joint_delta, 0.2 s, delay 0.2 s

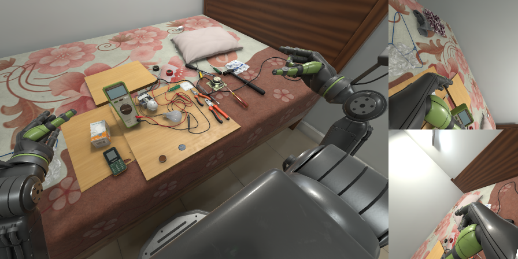R joints -5 23 77 131 79 -74 59, 315 -482 842, 84 54 -6, 54 -84 9, 71, tips 15 -12 123, 16 105 124, 6 43 79, -10 39 71, -22 39 65. L joints 17 15 -17 131 4 -65 123, 525 107 765, 67 -74 0, -70 -63 34, 96, tips 15 12 123, 21 -106 124, 4 -106 125, -13 -107 122, -28 -104 102. Torso joints 107. Camera 83 -42 1069, 52 -33 -78, -54 -84 0

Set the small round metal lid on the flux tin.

R500504493500499501490501t500500500i500501500m500500495r500501495l501500494
